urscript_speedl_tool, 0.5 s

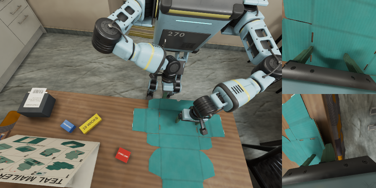R 163 653 340, 1 93 -36, 9 36 93, 0. L 283 682 206, 0 100 -1, -100 0 9, 100. Base. Camera 1497, 4 87 48, 100 -4 0

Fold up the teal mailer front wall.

speedl(in_tool([0.001, -0.088, 0.007, -0.30, -0.22, 0.07]), a=5) # right
rq_move(255) # right
speedl(in_tool([0.000, 0.000, 0.000, 0.00, 0.00, 0.00]), a=5) # left
rq_move(23) # left
set_base([0.000, 0.000, 0.000])
